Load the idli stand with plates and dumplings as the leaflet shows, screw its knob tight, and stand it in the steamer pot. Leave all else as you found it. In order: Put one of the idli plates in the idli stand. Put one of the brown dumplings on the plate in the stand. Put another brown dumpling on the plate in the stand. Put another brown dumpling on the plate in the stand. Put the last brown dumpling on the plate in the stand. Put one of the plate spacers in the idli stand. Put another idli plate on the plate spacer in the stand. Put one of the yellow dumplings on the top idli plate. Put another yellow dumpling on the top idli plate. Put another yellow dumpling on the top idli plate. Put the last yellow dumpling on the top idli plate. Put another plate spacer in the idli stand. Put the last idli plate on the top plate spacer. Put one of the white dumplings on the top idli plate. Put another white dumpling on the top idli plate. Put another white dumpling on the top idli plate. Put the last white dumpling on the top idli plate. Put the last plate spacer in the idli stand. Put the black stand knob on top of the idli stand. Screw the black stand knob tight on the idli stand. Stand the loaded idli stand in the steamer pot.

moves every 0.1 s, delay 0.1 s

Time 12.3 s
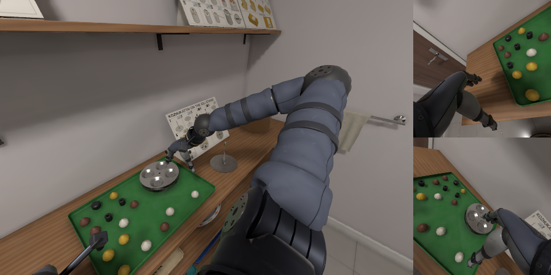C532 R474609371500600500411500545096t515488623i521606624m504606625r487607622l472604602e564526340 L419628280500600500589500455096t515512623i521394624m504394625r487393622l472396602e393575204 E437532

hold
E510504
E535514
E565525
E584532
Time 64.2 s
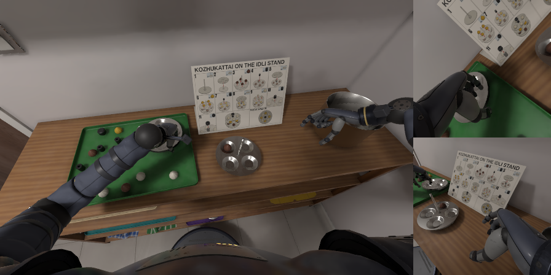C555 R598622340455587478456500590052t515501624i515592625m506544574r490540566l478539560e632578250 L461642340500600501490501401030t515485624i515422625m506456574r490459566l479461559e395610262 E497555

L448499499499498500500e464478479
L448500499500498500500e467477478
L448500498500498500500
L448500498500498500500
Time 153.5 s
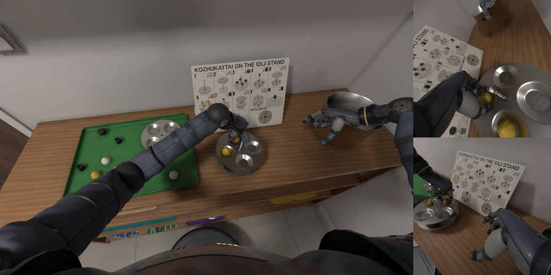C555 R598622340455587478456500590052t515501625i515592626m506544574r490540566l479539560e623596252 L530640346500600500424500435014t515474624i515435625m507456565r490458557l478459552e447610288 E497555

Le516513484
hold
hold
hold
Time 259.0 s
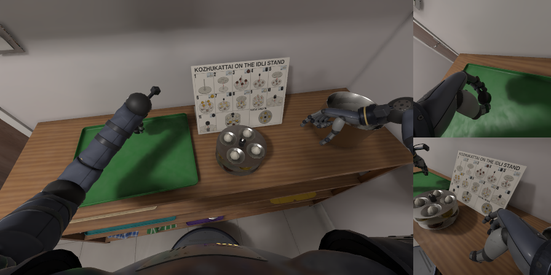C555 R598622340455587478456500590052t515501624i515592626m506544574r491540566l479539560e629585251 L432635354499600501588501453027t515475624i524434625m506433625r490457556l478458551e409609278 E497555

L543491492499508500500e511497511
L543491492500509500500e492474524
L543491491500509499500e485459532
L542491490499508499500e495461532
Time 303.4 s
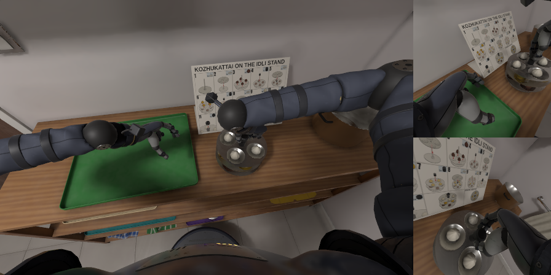C555 R533619333500600500579500562027t515526624i523568625m506567625r490543556l478542551e590551314 L468622326549586487475500403076t515499624i524408625m506408625r490460566l479461560e370564267 E497555

R500499500500495500500t502513497i499491498m500494498e501495500
R500499500500488500500t501506499i500496499m500497499e506492497
R500499500500472499500t499500500i500501500m500501500
R500499500500456500500t499498500i500502500m500502500
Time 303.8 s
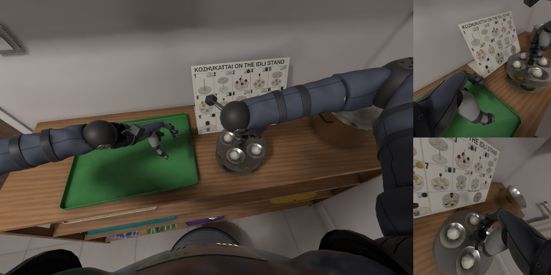C555 R533619333500600500569500572028t516525624i524568625m506568625r490543556l478542551e591549313 L468622326549586488475500403076t515499624i524408625m506408625r490460566l479461560e370564267 E497555

R500499500500448500500t500497500i500503500m500503500e539486475
R501499499500447500500m500503500
R501500499500447500500m500502500e543492464
R500500499500448501500t500499500r500499504l501498502
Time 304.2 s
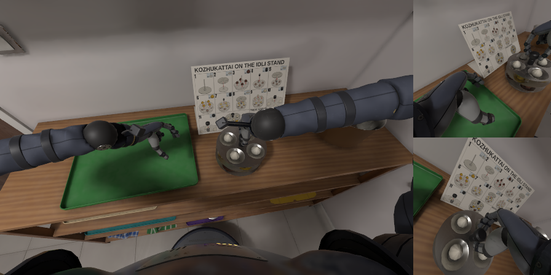C555 R533619333501600499498501600034t516522624i524571625m506571625r490543556l478542551e607545303 L468623326549586487475500403076t515499624i524408625m506408625r490460566l479461560e370564268 E497555

R500500500500452501500i500501500m500501500r500499503l500499503e526489471
R501500500500456501500r500498506l501498505e512478482
R500499501500463501500r500499504l500499504
R500499502500473501500
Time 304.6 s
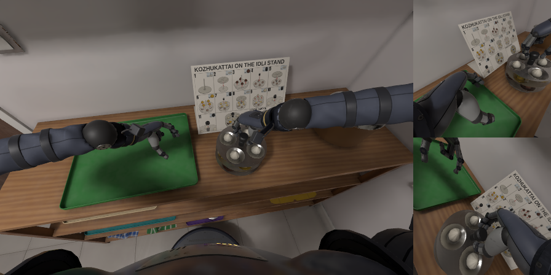C555 R533619332501600500433500574036t516522624i524572625m506572625r490541561l479540555e618538291 L468622326549586488475500403076t515499624i524408625m506408625r490460566l479461560e370564268 E497555

R500500501499479500500r500500502l500500502
R501500500499480500500r500500502
R501500501500480500500r500500502l500500502e494488503
R500500501501480500500r500500502e502511501
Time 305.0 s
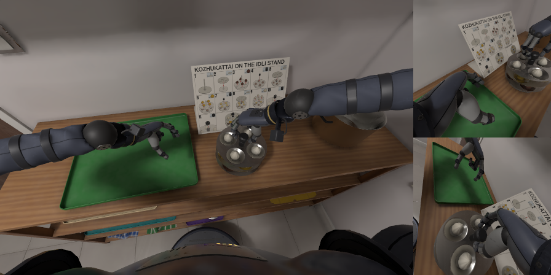C555 R533619332501600500412501548036t516522624i524572625m506573625r490541564l478540558e615529292 L468622326549586487475500403076t515499624i524408625m506408625r490460566l479461560e370564267 E497555

R500500500500476500500l501500501e511531498
R501500500500473500500r500500501e510537499
R501500500500472500500e503534503
R500500500500467500500e498532507
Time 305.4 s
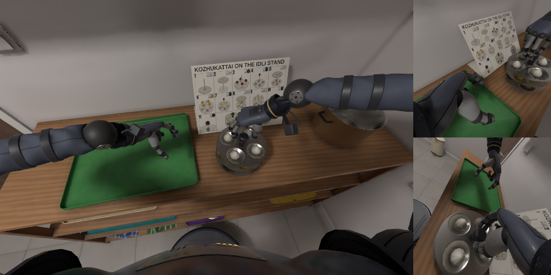C555 R533619333501600500401501513036t516522624i524572625m506573625r490541566l479540559e617539292 L468622326549586488475500403076t515499624i524408625m506408625r490460566l479461560e370564268 E497555

R499500500500457500500
R499500500499450500500
R499500500499448500500e468507530
R500501500500447500500
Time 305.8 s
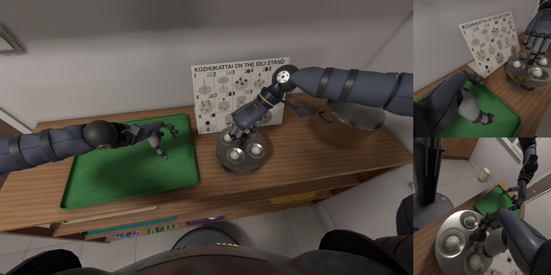C555 R533619333500600500420500440036t516521624i524572625m506573625r490541566l479540559e608550302 L468622326549586488475500403076t515499624i524408625m506408625r490460566l479461560e370564267 E497555

R500500500501447499500e461501528
R500500500500457499500
R500500500500478499500
hold
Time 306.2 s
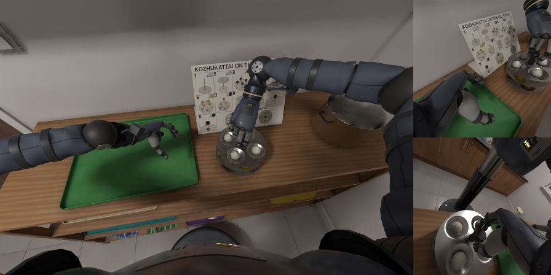C555 R533619333499600500467500406036t516521624i524573625m506573625r490541566l479540559e596551310 L468622326549586487475500403076t515499624i524408625m506408625r490460566l479461560e371564267 E497555

Rt499500500
R501500500
hold
Rt500503500i500497500m501497500
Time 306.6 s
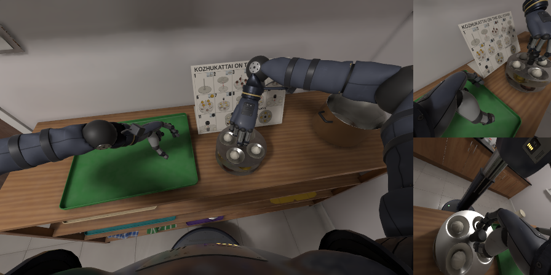C555 R533619333500600500467500406036t515521624i524573625m506573625r490541566l479540559e596551311 L468622326549586488475500403076t515499624i524408625m506408625r490460566l479461560e370564268 E497555

R499500500500501500500t500505500i500495500m501495500
R500500500500503500500t500505500i500495500m500495500
R501500500500508500500t500499500i500495500m500495500
R501500499500515500500t500501500i500499500m500499500e511497494
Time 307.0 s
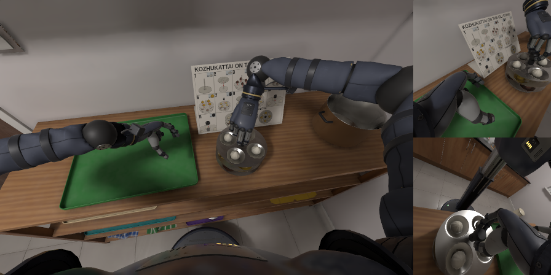C555 R533619333500600500462500408030t514523625i524568626m506568626r490541566l479540559e597551310 L468622326549586487475500403076t515499624i524408625m506408625r490460566l479461560e370564267 E497555

R500501500500529500500t501507498i499498499m500498499
R500501500500543500500t502514497i499496499m500496498r500500497l500500497
R501500500500550500500t503517496i499494498m499494497e536497473
R501499499501552500500t502515497r500500497
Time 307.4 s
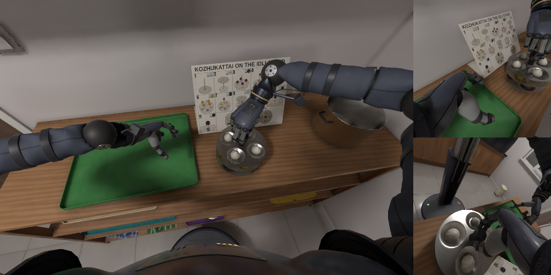C555 R533619333501600500423501437028t514525624i524568625m507567625r490541564l479540558e605551305 L468622326549586487475500403076t515499624i524408625m506408625r490460566l479461560e370564267 E497555

R500499499501550501500i499493498m500493498r500500497l501501498e530490471
R500500499501548501500l501501498e522484476 Le500504499
R500500499501542500500r500500497l501501498
R500499499500533500500t503514497l500500498e506482490
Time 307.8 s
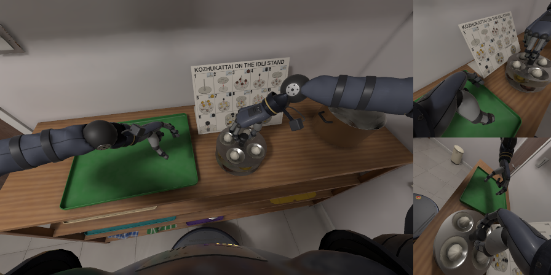C555 R533619333501600500400501506027t514526624i524568625m506568625r490541561l479540555e617546293 L468622326549586487475500403076t515499624i524408625m506408625r490460566l479461560e370564267 E497555

R500499499500529501500r500501497l500500498
R500500499500528500500e506496493
R499500499500528500500r500501498l500501498
R499499499501528500500
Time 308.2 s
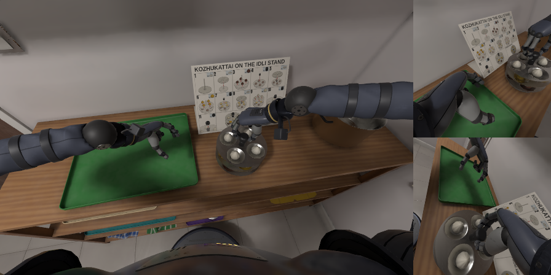C555 R533619333500600499416501554027t514525624i524568625m507568625r490541557l479541552e620541289 L468622326549586487475500403076t515499624i524408625m506408625r490460566l479461560e370565267 E497555

R499499499501528499500
R499500499500532499500t504514496r499501499
R499500499501539500500
R499499499501544500500
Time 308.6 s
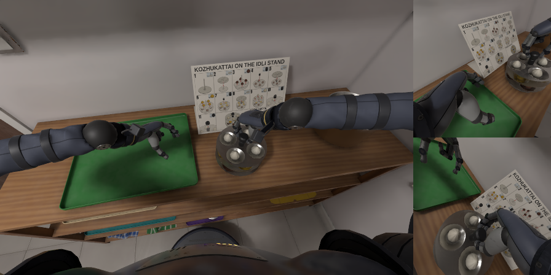C555 R533619333500600499452501588027t514526624i524568625m507568625r490542556l478542551e619547291 L468622326549586487475500403076t515499624i524408625m506408625r490460566l479461560e370565267 E497555

R499499500501548499500e473508531
R499499500500551499500
R499499500500552499500
R499499500501552499500e455512533
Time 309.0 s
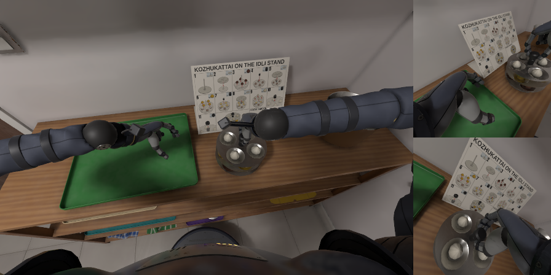C555 R533619333499600499516501599027t515526624i524568625m507568625r490542556l478542551e610550300 L468622326549586488475500403076t515499624i524408625m506408625r490460566l479461560e370565267 E497555

R499499500500552498500e454504530
R499499500500547498500e457490525
R499499500500528498500e473486515
hold
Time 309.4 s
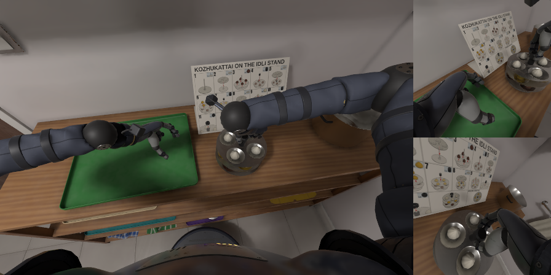C555 R533619332500600500578500563027t515526624i524568625m507568625r490542556l478542551e590550313 L468622326549586487475500403076t515499624i524408625m506408625r490460566l479461560e371565267 E497555

hold
Rt503513497
R500499501500496500500t501506499i499496499m500497499
R500499501500489500500t499500500i500501500m500501500
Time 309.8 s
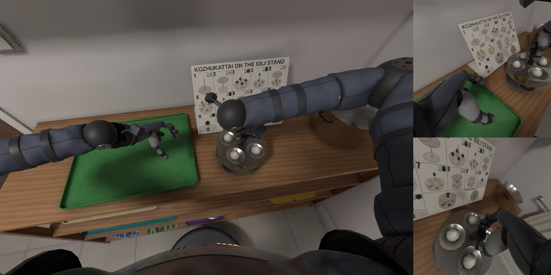C555 R533619333500600500578500563027t516526624i524568625m507568625r490542556l478542551e589550314 L468622326549586487475500403076t515499624i524408625m506408625r490460566l479461560e370565267 E497555

R500499500500472500500t499499500i500502500m500502500
R500499500500455500500t499498500i500503500m500503500e532486482
R501500500500448500500t500498500i500503500m500502500
R501500499500447500500i500501500m500502500e542488469
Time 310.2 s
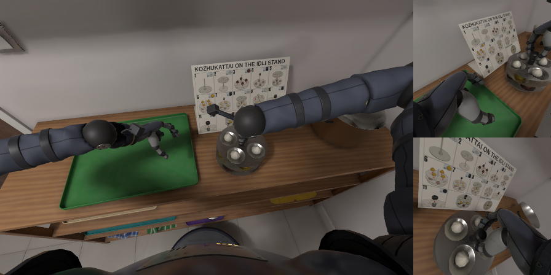C555 R533619333500600500528500596033t515523624i524572625m506571625r490542556l478542551e602545306 L468622326549586487475500403076t515499624i524408625m506408625r490460566l479461560e370565267 E497555

R501500499500447500500
R500500499500448501500t500499500m500501500r500499502l500499501
R500500499500452501500i500501500r500499504l501497503e526491471
R500500500500455501500t500499500l501498505e512480482
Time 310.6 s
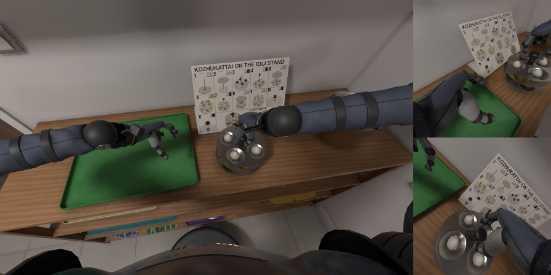C555 R532619332501600500453501588035t515522624i524572625m506572625r490541558l478540553e617541293 L468622326549586487475500403076t515499624i524408625m506408625r490460566l479461560e370565267 E497555

R500499501500462501500r500499506l500499503
R500499501500473501500l500500502e495477499
R500500501500479500500r500499505l500500502
R501500501500481500500r500500502
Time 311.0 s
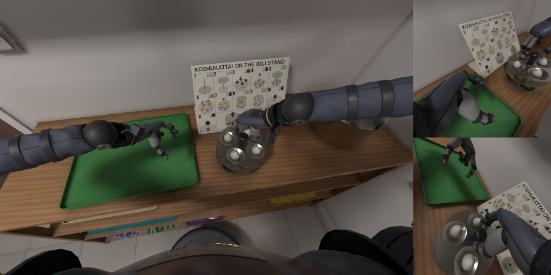C555 R532619332501600500418501557036t515522624i524573625m506572625r490540564l478539557e616531292 L468622326549586488475500403076t515499624i524408625m506408625r490460566l479461560e370565267 E497555

R501499501500481500500r500500502l501500502e494491503
R500499501500480500500e504512500
R500500500500477500500l501500502e509530499
R501501500500474500500l500500501e510537499
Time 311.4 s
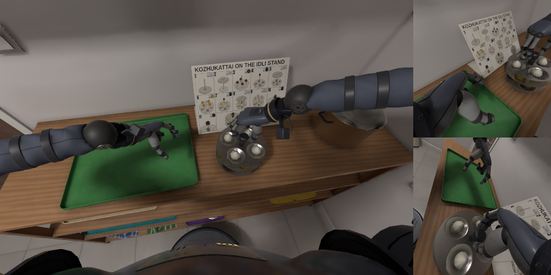C555 R533619333501600501404501529036t515521624i524573625m506572625r490540566l479539559e616534292 L468622326549586487475500403076t515499624i524408625m506408625r490460566l479461560e370565267 E497555

R501500499499472500500l500500501e505536502
R500500499499468500500e498532507
R500500500500458500500
R499500500500450500500
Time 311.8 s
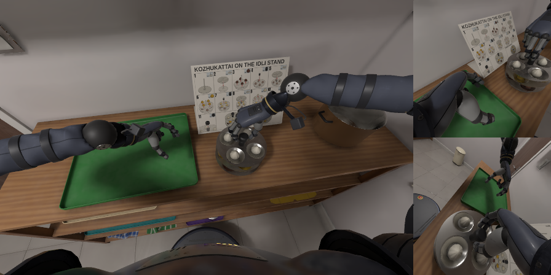C555 R533619333501600500401501488036t515521624i524573625m506572625r490540566l479539560e617545294 L468622326549586488475500403076t515499624i524408625m506408625r490460566l479461560e370565267 E497555

R499500501500447500500
R500501501500447500500e463503531
R500501500500447500500
R499500500500456499500
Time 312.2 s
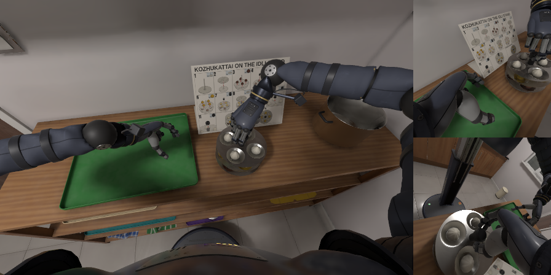C555 R533619333499600500448500414036t515521624i524573625m506572625r490540566l479539560e600551308 L468622326549586488475500403076t515499624i524408625m506408625r490460566l479461560e370565267 E497555

R500500500500476499500
R501500500
hold
hold
